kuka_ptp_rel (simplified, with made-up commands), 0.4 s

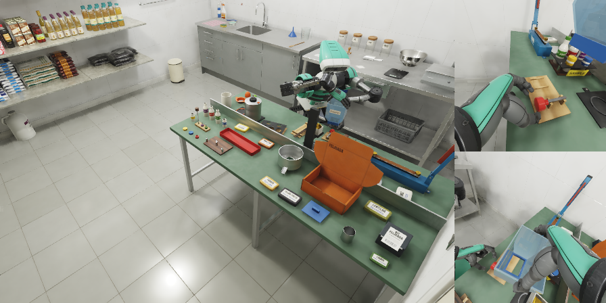R joints 132 57 -86 81 126 -85 -3, 526 -217 1154, -20 24 -95, 74 68 2, 96, tips 16 -20 119, 21 111 120, 4 111 121, -13 110 120, -28 111 98. L joints 98 14 -100 126 25 -97 160, 433 -115 879, 39 -59 -71, -84 -54 0, 49, tips 15 -15 124, 23 -79 126, 6 -79 125, -10 -40 66, -21 -39 59. Torso joints 167. Base. Camera 1833 -1396 2076, -74 22 -63, 31 95 -3

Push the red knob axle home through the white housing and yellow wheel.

R: PTP_REL {A1 2.07, A2 -8.02, A3 -1.95, A4 -22.02, A5 -4.42, A6 -3.98, A7 -2.95}
L: PTP_REL {A1 -4.67, A2 -2.16, A3 0.33, A4 -5.03, A5 -4.08, A6 1.37, A7 -2.36}
L: GRIP(49.6)
